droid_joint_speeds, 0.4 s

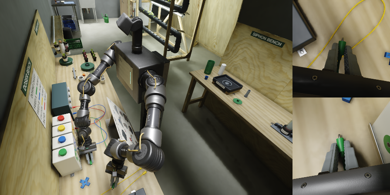R joints 61 -15 -116 46 -23 2 -107, 505 199 17, 11 57 -81, 98 -18 0, 13. L joints 80 57 -123 118 -61 -53 13, 424 452 118, 37 34 -87, 67 -74 0, 13. Torso joints 858. Base. Camera 479 797 1071, -41 -63 -66, -86 51 6

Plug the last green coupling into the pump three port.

[0.10, -0.01, 0.07, 0.17, -0.09, -0.12, 0.10, 1.00, 0.16, 0.14, 0.04, 0.13, -0.09, 0.05, -0.15, 1.00, 0.000, 0.000, 0.000, 0.000]
